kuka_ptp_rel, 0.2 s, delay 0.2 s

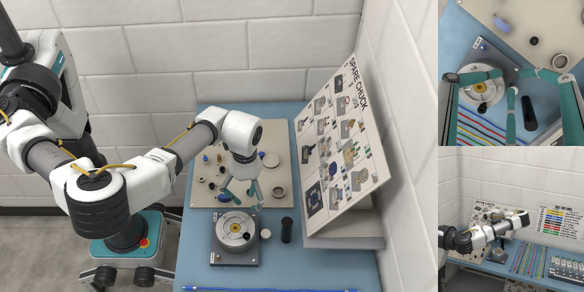R joints 107 45 -117 112 95 -72 56, 549 -204 97, -1 -1 -100, 99 13 -1, 35, tips 0 -24 199, 20 12 199, -21 12 200. Torso joints 411. Base. Camera 591 -821 1073, -10 64 -76, 99 5 -9

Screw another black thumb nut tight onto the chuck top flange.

PTP_REL {A1 -1.11, A2 -1.81, A3 0.96, A4 -0.41, A5 -0.50, A6 -0.28, A7 -10.51}
GRIP(34.6)
